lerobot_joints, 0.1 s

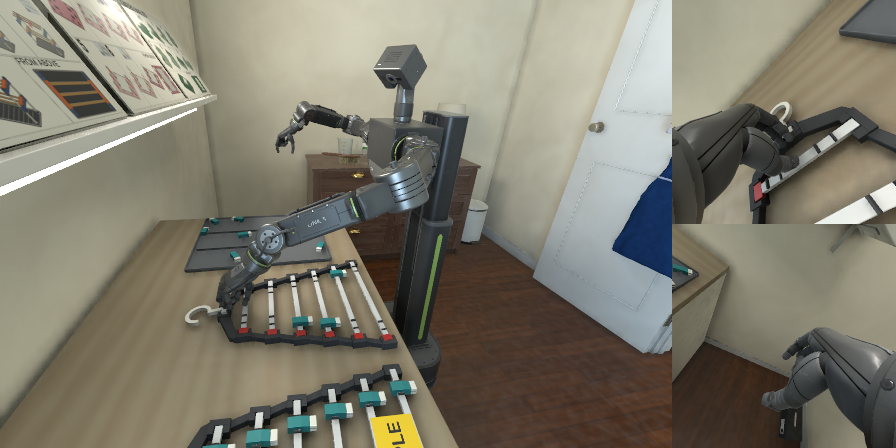R joints 144 93 -129 124 70 -79 47, 441 -402 223, 0 0 -100, 96 -26 0, 36, tips 13 6 105, 12 72 106, 5 36 62, -8 34 56, -18 33 50. L joints 95 62 -121 78 79 -30 29, 601 427 33, 0 0 -100, -100 -4 0, 19, tips 13 -24 105, 20 -55 106, 5 -55 105, -8 -34 55, -18 -33 50. Torso joints 690. Base. Camera 500 1042 523, -19 -89 -42, -98 20 4
{"right_j1.pos": 144.4, "right_j2.pos": 92.9, "right_j3.pos": -128.7, "right_j4.pos": 124.1, "right_j5.pos": 69.7, "right_j6.pos": -78.7, "right_j7.pos": 47.5, "right_grip.pos": 44, "right_thumb_x.pos": 12.7, "right_thumb_y.pos": 6.0, "right_thumb_z.pos": 104.6, "right_index_x.pos": 12.5, "right_index_y.pos": 72.2, "right_index_z.pos": 105.6, "right_middle_x.pos": 5.2, "right_middle_y.pos": 36.2, "right_middle_z.pos": 62.0, "right_ring_x.pos": -8.1, "right_ring_y.pos": 33.8, "right_ring_z.pos": 55.5, "right_little_x.pos": -17.7, "right_little_y.pos": 33.2, "right_little_z.pos": 49.8, "left_j1.pos": 95.1, "left_j2.pos": 62.2, "left_j3.pos": -120.6, "left_j4.pos": 78.2, "left_j5.pos": 79.2, "left_j6.pos": -30.4, "left_j7.pos": 29.1, "left_grip.pos": 23, "left_thumb_x.pos": 12.9, "left_thumb_y.pos": -23.8, "left_thumb_z.pos": 104.6, "left_index_x.pos": 19.7, "left_index_y.pos": -55.0, "left_index_z.pos": 105.6, "left_middle_x.pos": 5.1, "left_middle_y.pos": -54.9, "left_middle_z.pos": 105.1, "left_ring_x.pos": -8.1, "left_ring_y.pos": -34.1, "left_ring_z.pos": 55.2, "left_little_x.pos": -18.0, "left_little_y.pos": -33.0, "left_little_z.pos": 49.6, "t1.pos": 689.9, "forward.pos": 0.0, "left.pos": 0.0, "turn_left.pos": 0.0}

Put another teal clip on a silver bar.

{"right_j1.pos": 144.4, "right_j2.pos": 92.9, "right_j3.pos": -128.7, "right_j4.pos": 124.1, "right_j5.pos": 69.7, "right_j6.pos": -78.7, "right_j7.pos": 47.5, "right_grip.pos": 45, "right_thumb_x.pos": 12.8, "right_thumb_y.pos": 5.9, "right_thumb_z.pos": 104.9, "right_index_x.pos": 12.5, "right_index_y.pos": 72.4, "right_index_z.pos": 105.6, "right_middle_x.pos": 5.2, "right_middle_y.pos": 36.2, "right_middle_z.pos": 62.1, "right_ring_x.pos": -8.1, "right_ring_y.pos": 33.8, "right_ring_z.pos": 55.6, "right_little_x.pos": -18.3, "right_little_y.pos": 33.1, "right_little_z.pos": 49.0, "left_j1.pos": 95.5, "left_j2.pos": 62.3, "left_j3.pos": -120.5, "left_j4.pos": 78.4, "left_j5.pos": 79.3, "left_j6.pos": -30.8, "left_j7.pos": 29.0, "left_grip.pos": 24, "left_thumb_x.pos": 12.7, "left_thumb_y.pos": -23.7, "left_thumb_z.pos": 104.5, "left_index_x.pos": 19.6, "left_index_y.pos": -54.9, "left_index_z.pos": 105.6, "left_middle_x.pos": 5.1, "left_middle_y.pos": -54.8, "left_middle_z.pos": 105.1, "left_ring_x.pos": -8.1, "left_ring_y.pos": -34.1, "left_ring_z.pos": 54.7, "left_little_x.pos": -17.8, "left_little_y.pos": -33.1, "left_little_z.pos": 49.0, "t1.pos": 689.9, "forward.pos": 0.0, "left.pos": 0.1, "turn_left.pos": 0.0}
